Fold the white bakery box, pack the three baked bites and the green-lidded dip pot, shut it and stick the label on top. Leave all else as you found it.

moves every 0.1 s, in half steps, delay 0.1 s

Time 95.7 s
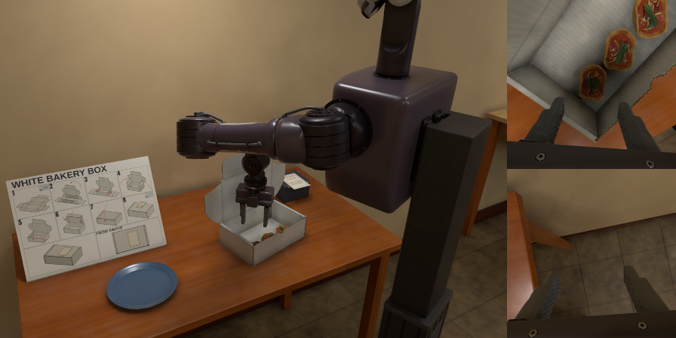C526 R604685676487594532592500539072e647588594 L505687538500600500598500480060e471589478

hold
hold
R501496496
hold
B500500504
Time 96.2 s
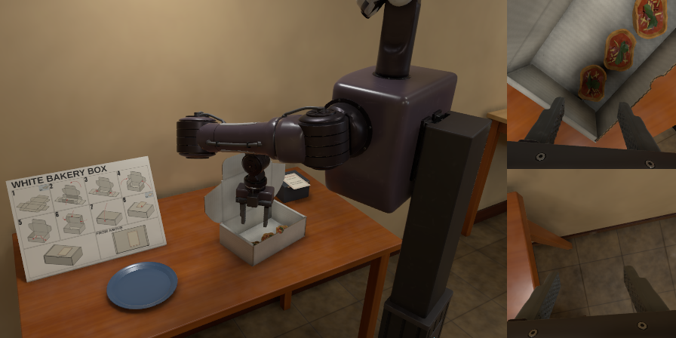C526 R603684676487594532592500539072e647588594 L505686538500600500598500480060e471589478

B502501517
B504501534
B506502549
B507502559
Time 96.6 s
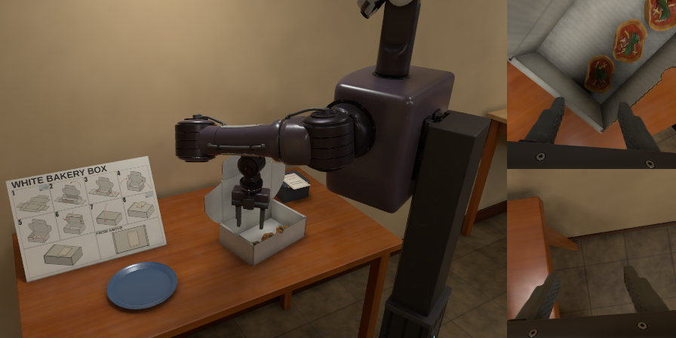C526 R584684677484594530588500547072e634588600 L498686531500600500599500489060e470589468

B507502565
B507502564
B507502558
B505501547
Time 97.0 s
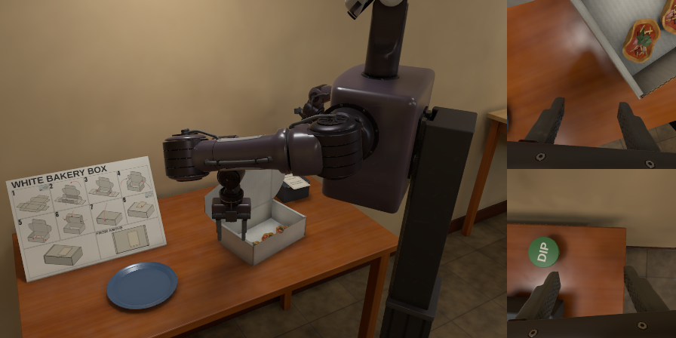C526 R541684674479594527578500563072e606588608 L486687514500600500600500508060e471589447

B503501532
B502501515
hold
hold
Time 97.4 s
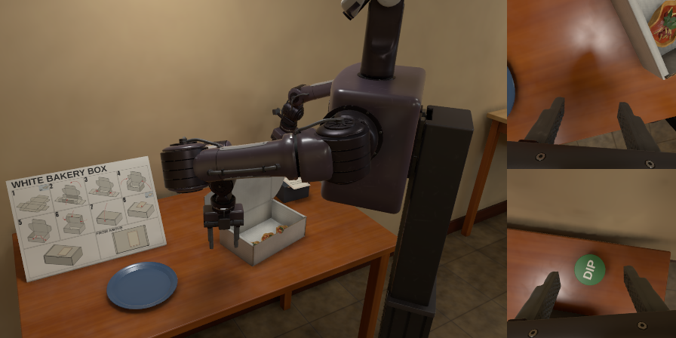C526 R529684671477594525574500568072e597588609 L483686508500600501599500514060e472589440

hold
hold
hold
hold
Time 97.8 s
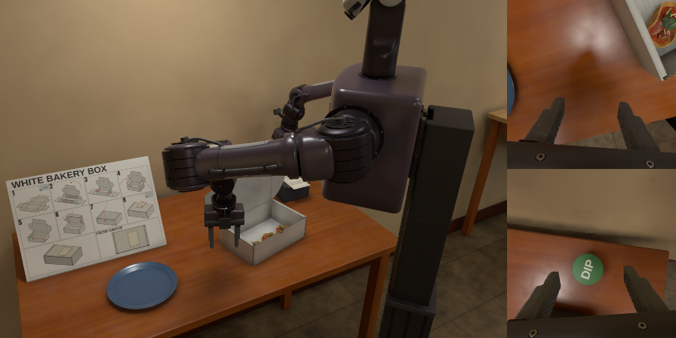C526 R529684671477594525574500567072e597588609 L483686508500600500599500514060e472589440

hold
hold
hold
R497526494500498500500
R492556494
